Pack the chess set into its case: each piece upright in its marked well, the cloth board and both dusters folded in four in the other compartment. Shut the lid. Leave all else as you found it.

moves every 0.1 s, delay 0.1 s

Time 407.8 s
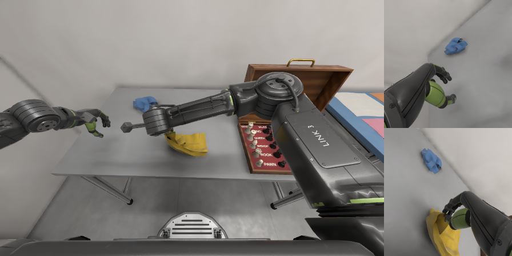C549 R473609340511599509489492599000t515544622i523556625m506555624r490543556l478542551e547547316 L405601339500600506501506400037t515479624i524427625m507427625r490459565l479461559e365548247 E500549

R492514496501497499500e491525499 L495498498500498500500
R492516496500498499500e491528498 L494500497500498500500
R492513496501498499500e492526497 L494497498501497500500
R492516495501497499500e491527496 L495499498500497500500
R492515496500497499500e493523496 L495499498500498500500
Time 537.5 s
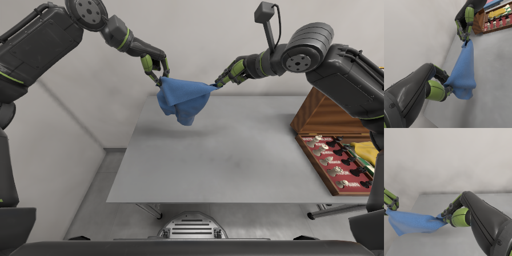C549 R522555351432573509518505598000t512540625i524545624m505550626r490543556l478542551e612552291 L472555353510599496423505437000t517456622i524444625m505446624r490457556l478458551e393538297 E500549

L500499499
hold
R499497499500499499500 L500500499499499499500
R496493498501498498500 L501502499498498498500
R493488497501497496500 L502505499496496497500
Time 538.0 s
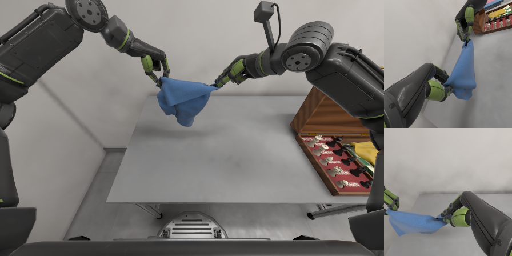C549 R521554351433574508517505598000t512540625i524545624m505550626r490543556l478542551e611551291 L472556353512599495424505436000t517456622i524444625m505446624r490457556l478458551e393539298 E500549

R491482496501495494500 L503508499494494496500
R489478496501493493500 L504510499493493494500
R488477495501493493500 L505511498493492494500e497504498
R488478495501493493500 L505511498493492494500
R489477495501493493500e487481509 L505511498493493494500
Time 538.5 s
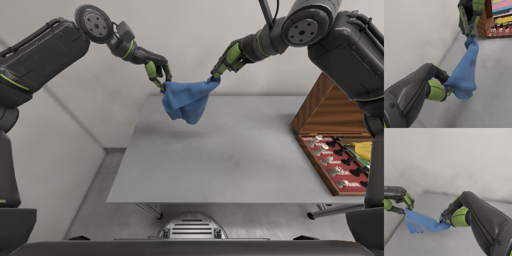C549 R516544349442581502506502600000t512540625i524545624m505550626r490543556l478542551e604543297 L475561353522596485433504426000t517456622i524444625m505446624r490457556l478458551e392541297 E500549

R489477496501493494500 L504511499493493493500
R489477496501493494500 L504511499493492494500
R489480496501494494500 L504511499494492494500
R492483496501495495500 L504508498495494495500
R495489496501497496500 L503505498497496497500
